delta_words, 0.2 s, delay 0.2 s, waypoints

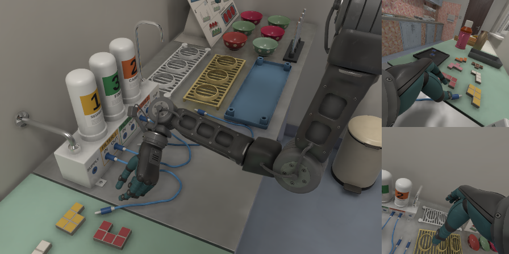R 28 331 964, -9 100 -1, -77 -7 63, 96, tips 15 -12 123, 21 106 124, 4 106 125, -13 107 122. L -172 665 526, -67 70 -23, -34 -1 94, 11, tips 15 -28 125, 15 -65 125, 6 -44 74, -10 -40 66. Base. Camera 737, 0 65 76, 100 0 0

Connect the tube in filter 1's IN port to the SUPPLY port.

R right 0 L left 8 down 9 near 2 cw 1 close 1t500500500i500500500m500500500r500499499 B500500500
